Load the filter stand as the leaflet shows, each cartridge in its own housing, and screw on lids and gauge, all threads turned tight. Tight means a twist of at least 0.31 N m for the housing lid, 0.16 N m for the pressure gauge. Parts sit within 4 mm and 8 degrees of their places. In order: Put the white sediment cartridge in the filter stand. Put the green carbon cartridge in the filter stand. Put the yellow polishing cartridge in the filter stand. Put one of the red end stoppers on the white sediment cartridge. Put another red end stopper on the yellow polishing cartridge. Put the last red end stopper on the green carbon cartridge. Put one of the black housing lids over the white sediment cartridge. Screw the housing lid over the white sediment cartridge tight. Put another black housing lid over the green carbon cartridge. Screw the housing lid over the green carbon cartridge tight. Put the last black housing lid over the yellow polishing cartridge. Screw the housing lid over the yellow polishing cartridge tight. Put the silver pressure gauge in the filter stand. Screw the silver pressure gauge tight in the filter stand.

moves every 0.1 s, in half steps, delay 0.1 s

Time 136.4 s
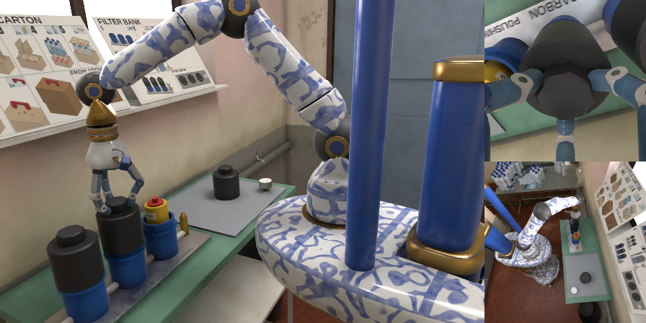C519 R426584428500600500401500484042t500470646i526516646m476514646e499489445

R500504498500562500500
R500504498500578500500
R500504498500592500500
R500502498500600502500
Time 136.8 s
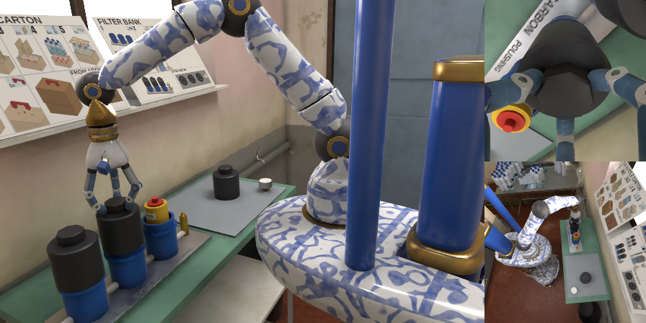C519 R427584428500600500406500534042t500470646i525516646m476514646e499488441

R500502498500602502500
R500504498500602502500
R500502498500602502500
R498502500500600502500
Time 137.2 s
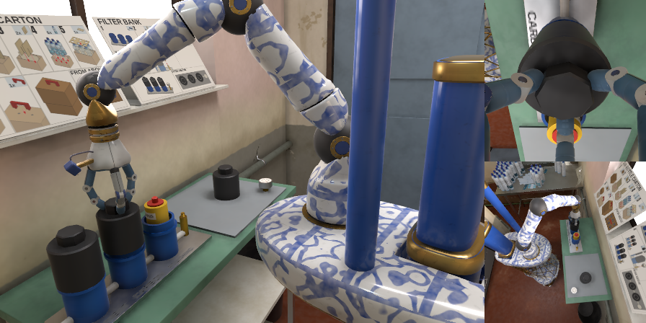C519 R427584428500600500454500589042t500470646i525516646m476514646e500487436

R498502500500600500500
R498504500500602502500
R498504500500602502500
R498502500500602502500i474481485
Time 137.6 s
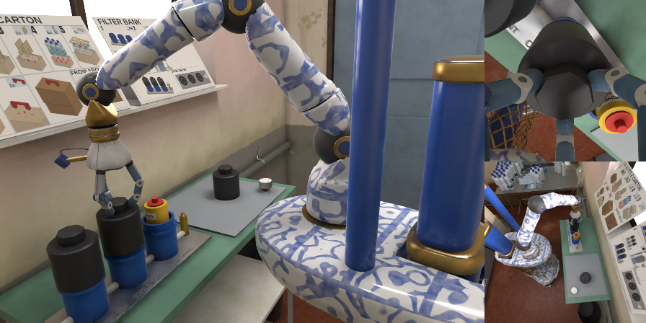C519 R427584427500600500527500596042t500470646i525516646m476514646e500486432

R496504500500600502500
R498504502500600502500
R498502502500596500500
R496502502500564500500
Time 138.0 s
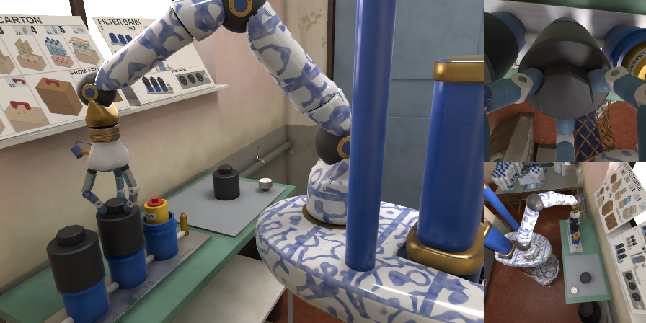C519 R427584427500600500585500553042t500470646i525516646m476514646e500486427

R498502502500526500500
R498502504
hold
R498504504t500519492i479484489m521485489
R498502504t500508498i491494497m508494497
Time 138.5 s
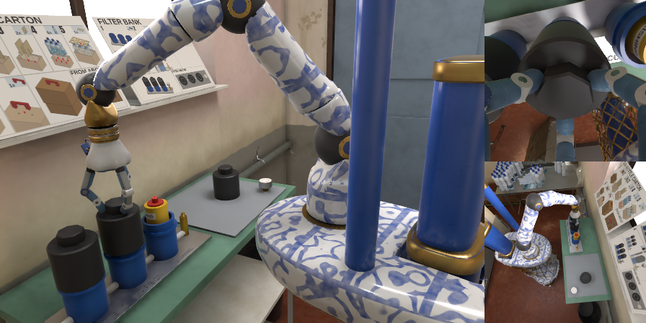C519 R427584427501600499594500535042t500470646i525516646m476514646e500486425

R498500502502502502500t500499500i500500501m500500501
Rt500499500i501500500m499500500
R500500502500498500500t500498500i502500500m499500500
R500500500500498500500t500498499i502500499m499500499
R502498500500502500500t500495500i505502500m496502500
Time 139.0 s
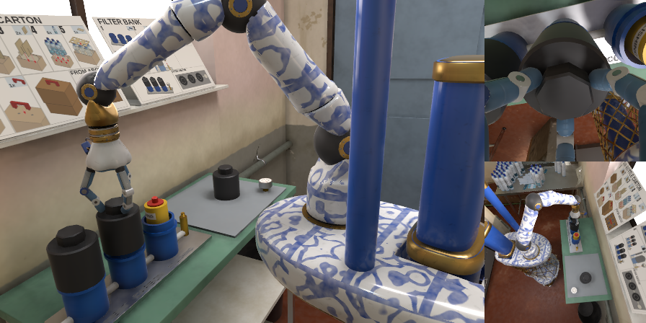C519 R427584427500600500594500534047t500468646i527517646m473515647e500486425

Rt500494500i506503500m493504499
R500500500500496500500t500496501m493504500
R500500500500472500500m496502500
R500500500500446500500t500499500
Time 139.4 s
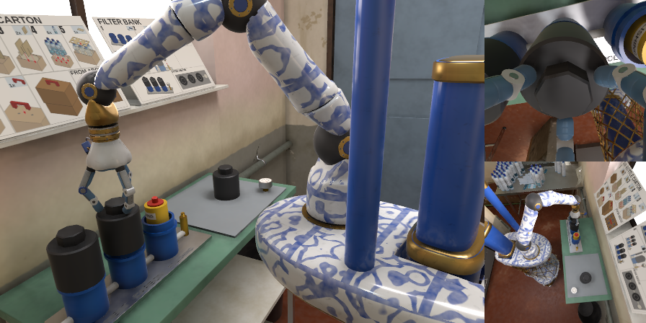C519 R427584427500600500594500535059t500462646i532519646m467519646e501486425

R500500500502418498500t500499500
R500500500502396498500
R500500500500388500500
R500500502500386500500
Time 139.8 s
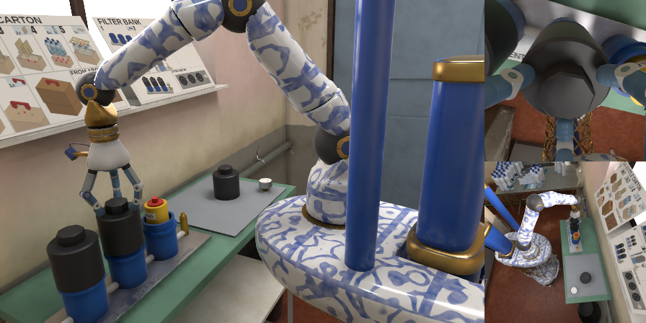C519 R427584427500600501560499580062t500461646i533520646m466519646e500486428

R500500502500384498500
R498500500500384498500
R498500500500386500500
R500498502500386500500
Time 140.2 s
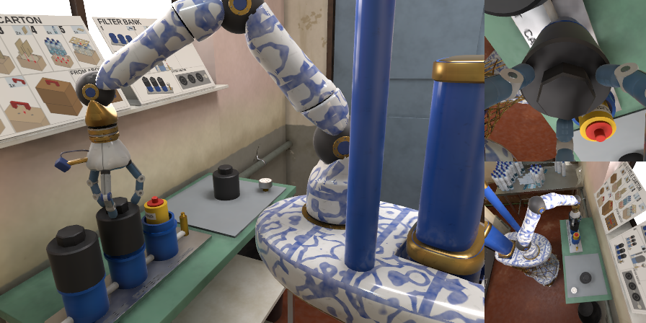C519 R427584427500600500478500598062t500461646i533520646m466519646e500486433

R500500500500386498500
R500500500500386498500
R500500502500384500500
R500500502500384500500e497508532
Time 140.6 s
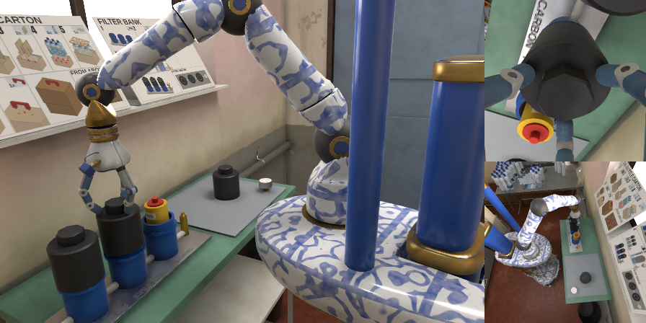C519 R427584427500600500412500547062t500461646i533520646m466519646e500487438

R500500500502386498500
R500500500502386498500
R500500500500386500500
R500500500500386498500
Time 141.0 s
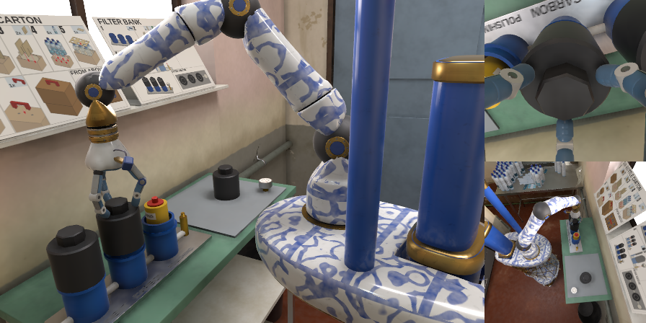C519 R427584427500600500407500464062t500461646i533520646m466519646e499489444

R498500500500384498500
R498500500500384500500
R500500500500386500500e495514536
R500500500502386500500
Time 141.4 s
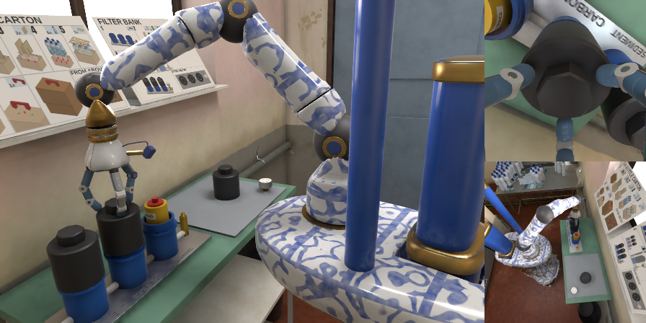C519 R426584427500600500467500406062t500461646i533520646m466519646e498491450

R500502500500386498500
R500502500500386498500
R500500502500386500500
R500500500500384500500
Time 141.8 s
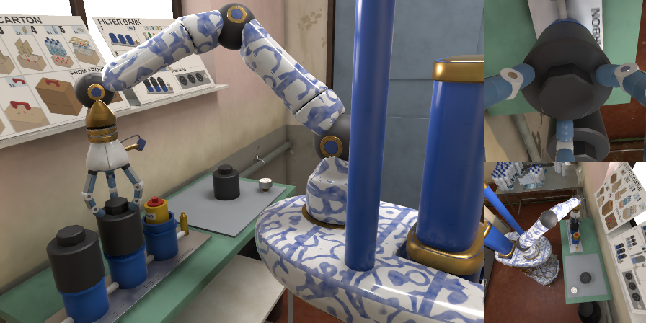C519 R426584427501600500540500408062t500461646i533520646m466519646e497495457

R500500500500384500500
R500500500500386500500e491528533
R500500500502386500500
R500500500502390500500
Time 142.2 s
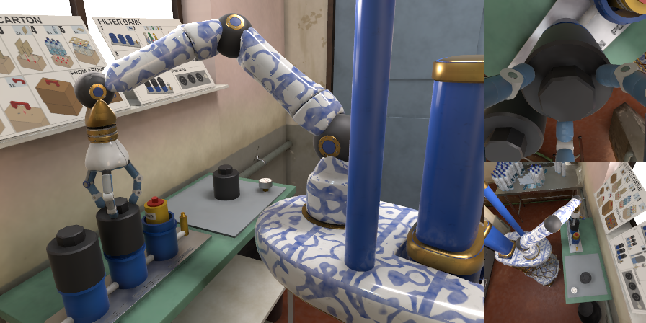C519 R426584427500600500598500481062t500461646i533520646m466519646e495500464

R500500500500428500500
hold
R500500500500496500500
hold
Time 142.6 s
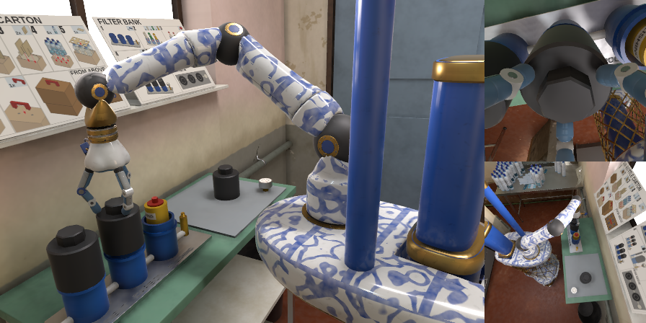C519 R426584428500600500594500534062t500461646i533520646m466519646e494503468

Rt500502500i499499500m502500500
R502500500500502500500t500505500i497497500m504498500
R504498498
R504496498t500505500i497498500m504498500
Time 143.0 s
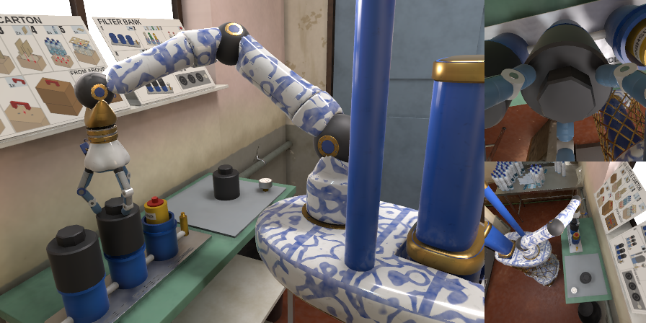C519 R426584427500600500594500534058t500463646i532519646m467519646e494503468

R504496498t500505500i497498500m504498500
Rt500505500i496498500m504498500
Rt500505500m504498500
Rt500499500i500500501m503498500
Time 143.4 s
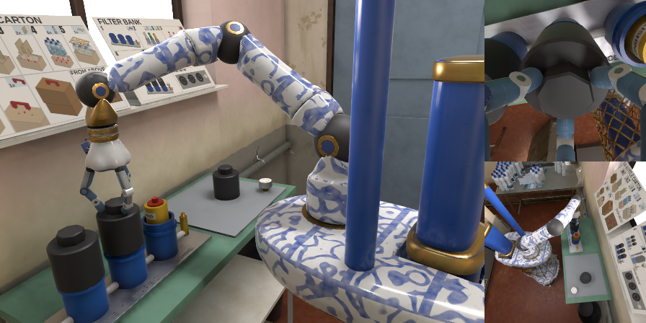C519 R427583427500600500594500534049t500468647i529517646m472517646e495503468

Rt500503499i497498499m503498499
Rt500513495i485491494m514491494
R500500500500504500500t500522491i474485488m524486488
R500500500500530500500t500525489i471483485m528484485
R500498500500562500500i472484485m526484485
R502498500500588500500m525483486
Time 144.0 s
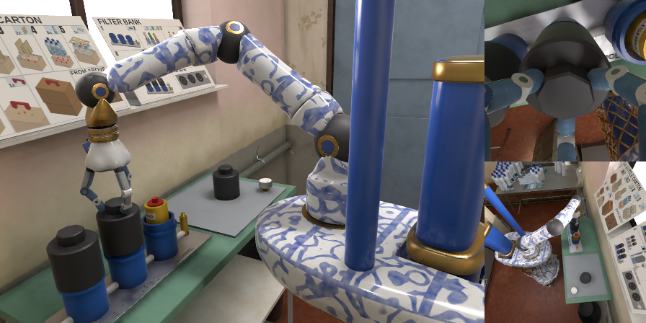C519 R427584427500600500597500525043t500471646i527515646m476515646e495502467

R502498500500606502500
R502498500500614502500
R502498500498616500500e506480474
R502498500498616500500
